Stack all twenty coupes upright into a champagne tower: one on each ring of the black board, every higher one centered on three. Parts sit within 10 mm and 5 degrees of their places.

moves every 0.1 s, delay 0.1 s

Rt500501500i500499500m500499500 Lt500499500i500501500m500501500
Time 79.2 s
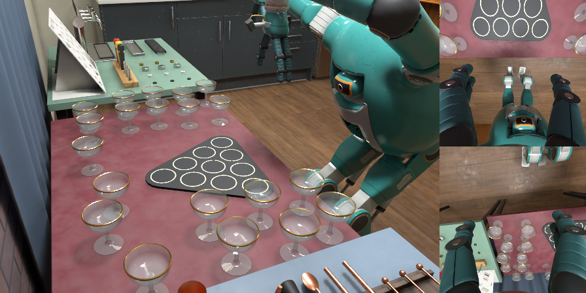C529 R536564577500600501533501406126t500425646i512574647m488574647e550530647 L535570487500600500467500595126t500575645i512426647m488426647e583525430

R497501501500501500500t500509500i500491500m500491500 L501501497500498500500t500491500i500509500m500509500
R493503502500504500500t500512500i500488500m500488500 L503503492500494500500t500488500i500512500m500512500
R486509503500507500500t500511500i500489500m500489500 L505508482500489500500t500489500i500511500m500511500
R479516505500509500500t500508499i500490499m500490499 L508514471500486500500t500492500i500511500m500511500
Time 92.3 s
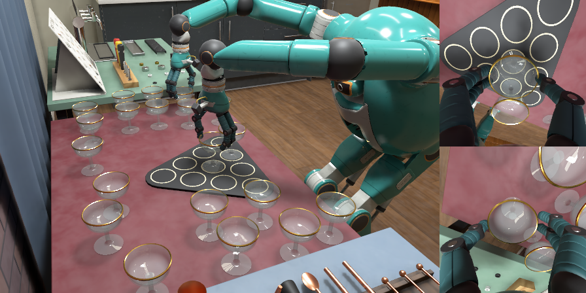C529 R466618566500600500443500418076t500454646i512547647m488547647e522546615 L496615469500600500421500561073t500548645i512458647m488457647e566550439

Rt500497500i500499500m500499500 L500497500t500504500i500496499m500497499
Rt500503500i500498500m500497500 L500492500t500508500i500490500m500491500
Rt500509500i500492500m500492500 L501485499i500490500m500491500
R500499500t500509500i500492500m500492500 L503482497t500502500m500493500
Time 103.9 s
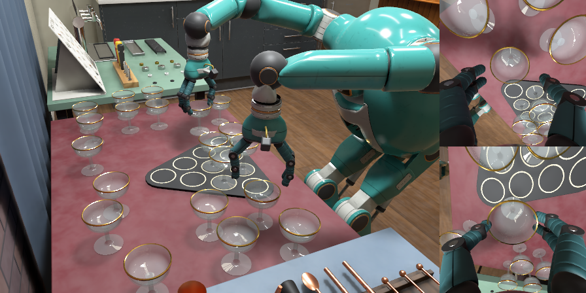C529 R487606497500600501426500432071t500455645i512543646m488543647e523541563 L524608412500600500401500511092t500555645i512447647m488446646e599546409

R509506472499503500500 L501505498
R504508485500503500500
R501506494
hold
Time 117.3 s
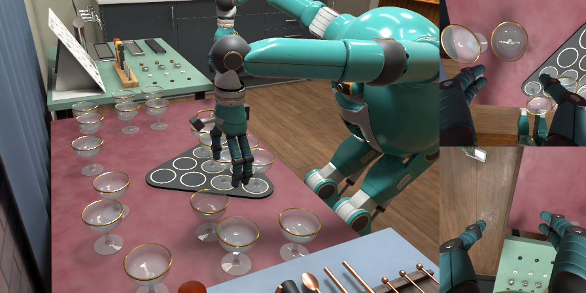C529 R505600583500600500423500436092t500445645i512553646m488553647e546536646 L505600411500600500456500590091t500555645i512446646m488447647e579547423

R500505506501494500500
R500502501
R500501500500500500500
hold
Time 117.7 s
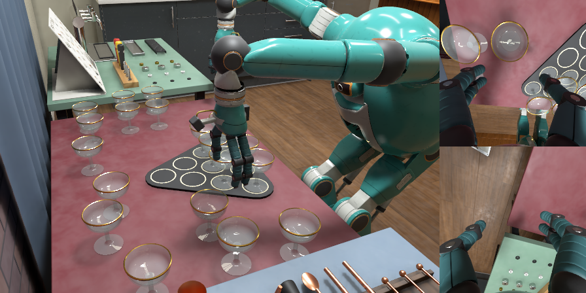C529 R505602586500600500429500430092t500445645i512553646m488553647e548537648 L505600411500600500456500590091t500555645i512446646m488447647e579547423

R500500500
B506499503
B516498507
B528496513
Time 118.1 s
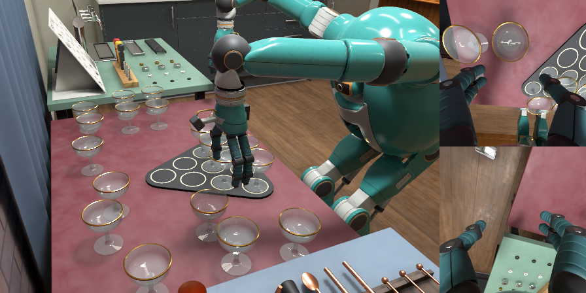C529 R503601584499600500429500430092t500445645i512553646m488553647e544537647 L504599409500600500455500589091t500555645i512446646m488447647e578547422

B539495517
B548494522
B556494525
B561493528
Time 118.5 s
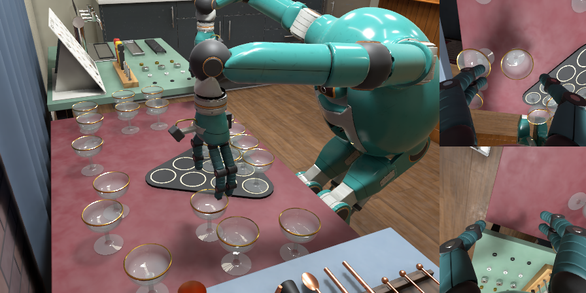C529 R484601573500600500433500426092t500445645i512553646m488553647e527537640 L495599398500600500451500587091t500555645i512446646m488447647e570547416

B564493529
B566492529
B565492529
B562493528
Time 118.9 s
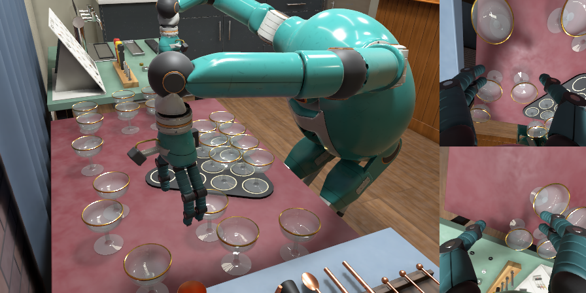C529 R454602553500600500439500420092t500445645i512553646m488553647e491537623 L480600379500600500443500582091t500555645i512446646m488447647e554547404

B556494526
B549494522
B541495518
B531496514
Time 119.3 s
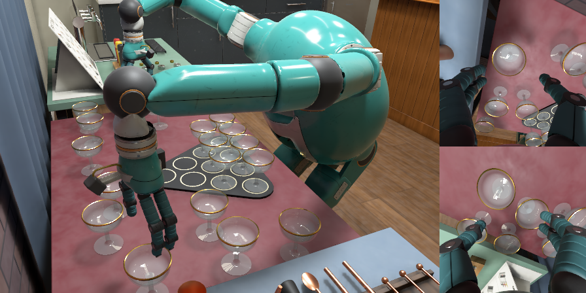C529 R429602532500600500446500416092t500445645i512553646m488553647e456537602 L468600361500600500437500577091t500555645i512446646m488447647e538547390

L501499501 B520498510
B508499504
hold
hold
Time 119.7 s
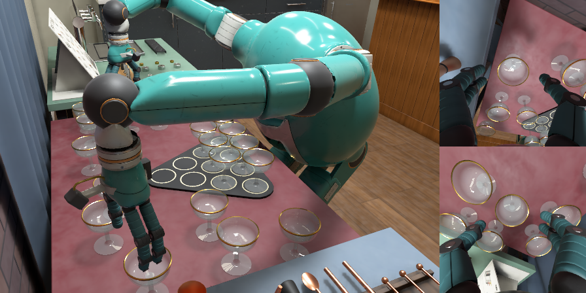C529 R424602527500600500448500415092t500445645i512553646m488553647e450537598 L466600357500600500435500576091t500555645i512446646m488447647e535547387

hold
hold
hold
hold
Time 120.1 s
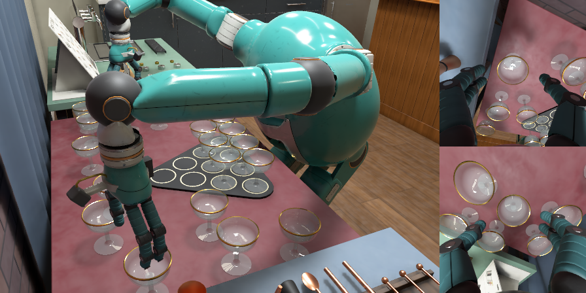C529 R424602527500600500447500415092t500445645i512553646m488553647e450537598 L467600357500600500436500576091t500555645i512446646m488447647e536547387

R500502500 L500502500
R499506499 L499507500
R498515499 L499516500
R498522499 L500522501
R499519499 L500520500
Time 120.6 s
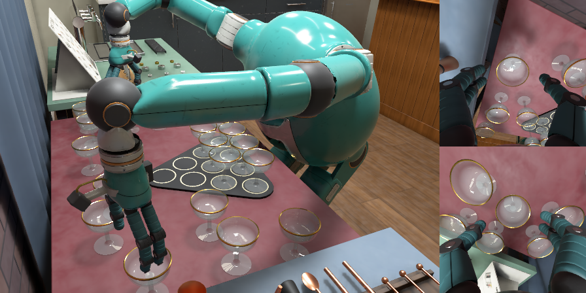C529 R424605527500600500447500415092t500445645i512553646m488553647e450538598 L466603357500600500436500576091t500555645i512446646m488447647e536548387

R500512499 L500514500
R500506500
L500502500
hold
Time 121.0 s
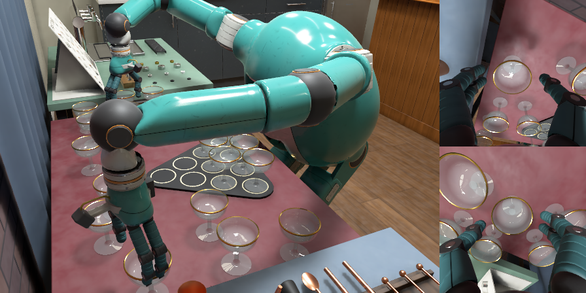C529 R424611527500600500448500415092t500445645i512553646m488553647e449539597 L466609358500600500436500576091t500555645i512446646m488447647e536551386

R500500500
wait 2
R500506500
R500511501
R500514501
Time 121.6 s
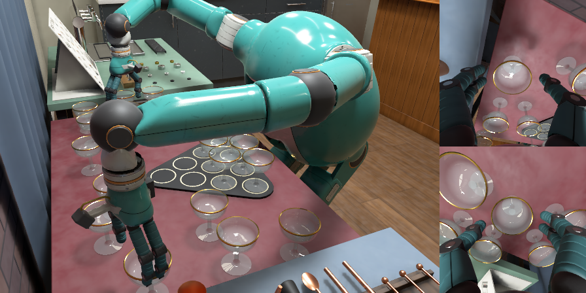C529 R424612527500600500448500415092t500445645i512553646m488553647e449539597 L466609358500600500436500576091t500555645i512446646m488447647e536551386

R500513500
R500509500
R500505500
R500503500
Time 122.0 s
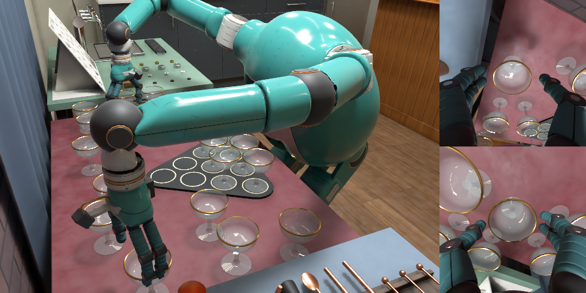C529 R424617527500600500448500415092t500445645i512553646m488553647e448540596 L466609358500600500436500576091t500555645i512446646m488447647e536551386

R500501500
hold
hold
R500500500t500513500i500491500m500491500
R500501500t500516500i500488500m500488500
